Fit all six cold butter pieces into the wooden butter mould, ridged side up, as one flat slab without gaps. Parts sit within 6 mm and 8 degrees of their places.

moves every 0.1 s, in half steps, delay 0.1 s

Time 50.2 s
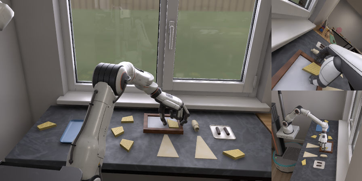C523 R553662528512599499599488493067t521522676i534611678m509611678r486557591l469556580e480567434

R500496498r500500502l500500502
R498488498l501500502
R498476498l501500502
R489462491500502500500l501500502
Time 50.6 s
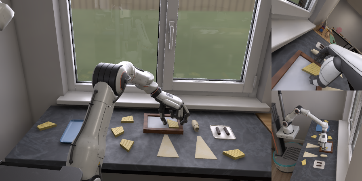C523 R553660528512599499599488493068t521522676i534611678m509611678r486557594l470556582e479567434

R470452479500504502500l500499502
R442458462500508502500
R415478443500510504500
R398494433499512506500
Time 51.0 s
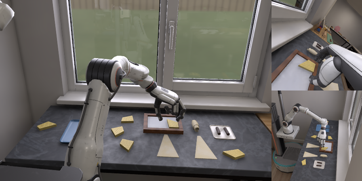C523 R544652522511599499599489489068t521522676i534611678m509611678r486557594l470555584e476562429

R395498429499514508500
R397500429499514508500
R395500429499514508500
R393498429499514508500
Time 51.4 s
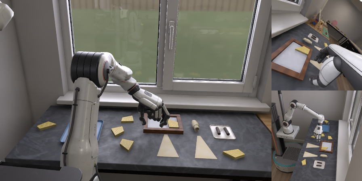C523 R521652507507600500598493479068t521522676i534611678m509611678r486557594l469555584e467553417

R393498429499514510500
R398504431499514510500
R410514439497512508500
R434524455497508506500
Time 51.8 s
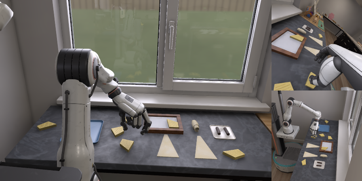C523 R498652493503600501595498469068t521522676i534611678m509611678r486557594l469555584e461548404

R462534474
R485530488498502504500
hold
R498502498
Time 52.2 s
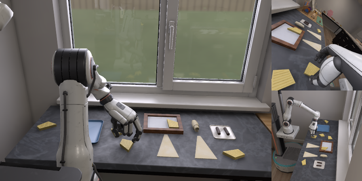C523 R491659488501600500594499467068t521522676i534611678m509611678r486557594l469555584e459547403

R500498498
hold
R502506498
R502522496
R502532496
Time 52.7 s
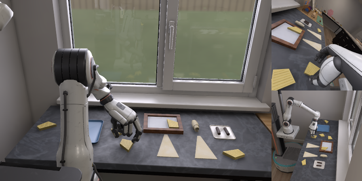C523 R490659488500600500594500467068t521522676i534611678m509611678r486557594l469555584e459548403

R502532498
R502526496
R500522498
R500512498
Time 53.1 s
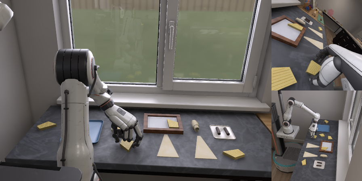C523 R491666487500600500594500467068t521522676i534611678m509611678r486557594l469555584e459549406

hold
hold
R500498498t500505500i500495500m500495500
R500494498
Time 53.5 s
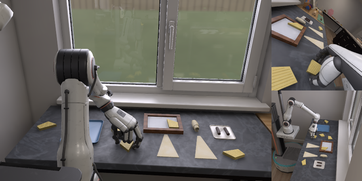C523 R491667487500600500594500467068t521522676i533611678m509611678r486557594l469555584e459549407

Ri500494500m500495500
Rt500504500i500494500m500495500
Ri500494500m500495500
Rt500499500i500499500m500495500
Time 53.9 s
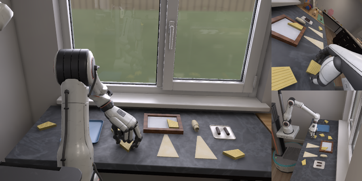C523 R491667487500600500594500467056t521526677i533604678m509604678r486557594l469555584e459549406

Rt500503499i500498499m500500499r500500499
Rt501507499i500497499m500499499r500500496l501501497
R500496500m500500499l501501496
R502490500m500498500r500500496
R502474498i500496500m500497500r500500496l501501496
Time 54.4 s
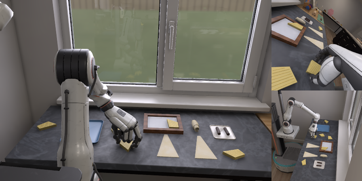C523 R491667487500600500594500467055t521527676i534603678m509604678r486557591l470556582e459549406

R504458500r500500496
R519442514500498500500t500506499r500501496l500501497
R537440532498496500500i499496499r500501496l500501497
R561458554498494498500
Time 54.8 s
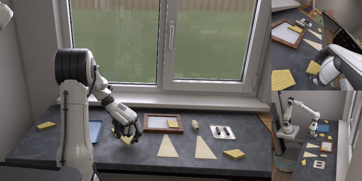C523 R492658489500600500594500467054t522528676i534602678m509603678r486557586l470557578e459548403

R579484572498490496500t500506500r499501497l500501497
R588496581499488494500
R588498581501488494500
R588500579503490494500r500502499
